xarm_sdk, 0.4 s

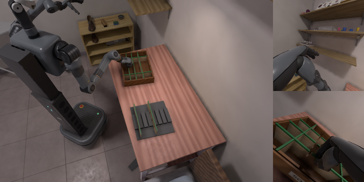R 481 -387 71, 7 -6 -100, 64 -77 9, 0, tips 17 38 123, 24 55 125, 6 54 124, -14 43 57. L 555 66 498, 40 -74 -54, -90 -21 -38, 96, tips 17 13 122, 29 -106 123, 6 -107 125, -18 -107 121. Base. Camera -440 -927 1187, 51 26 -82, 43 -90 -2
right.set_servo_cartesian([480.8, -387.0, 71.2, 174.8, -0.5, 39.7])
right.set_gripper_position(0)
right.move_thumb(17.0, 37.9, 122.6)
right.move_index(24.2, 55.1, 124.8)
right.move_middle(5.6, 53.8, 123.5)
right.move_ring(-13.5, 42.8, 56.7)
left.set_servo_cartesian([554.9, 65.6, 498.4, -144.9, -48.7, -104.5])
left.set_gripper_position(850)
left.move_thumb(16.8, 12.6, 122.0)
left.move_index(29.1, -106.0, 123.5)
left.move_middle(5.6, -106.9, 124.6)
left.move_ring(-18.0, -107.0, 121.0)
base.move(0.0, 0.0, 0.0)

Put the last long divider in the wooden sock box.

right.set_servo_cartesian([480.4, -388.3, 67.8, 175.0, -0.3, 39.6])
right.set_gripper_position(58)
right.move_thumb(17.0, 34.9, 122.8)
right.move_index(24.3, 59.1, 124.8)
right.move_middle(5.6, 57.8, 123.6)
right.move_ring(-13.5, 42.9, 56.8)
left.set_servo_cartesian([555.8, 64.6, 498.3, -145.0, -48.6, -104.4])
